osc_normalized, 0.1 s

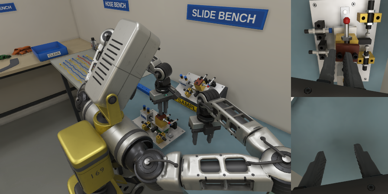R 340 -180 87, 0 0 -100, 85 -53 0, 50. L 321 33 126, 0 1 -100, -97 24 0, 14. Base. Camera -136 -461 659, 49 67 -55, 78 -62 -6

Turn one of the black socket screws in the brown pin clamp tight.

[0.000, 0.000, 0.000, 0.000, 0.000, 0.000, 0.09, 0.000, 0.000, 0.000, 0.000, 0.000, 0.000, 0.99, 0.000, 0.000, 0.000]
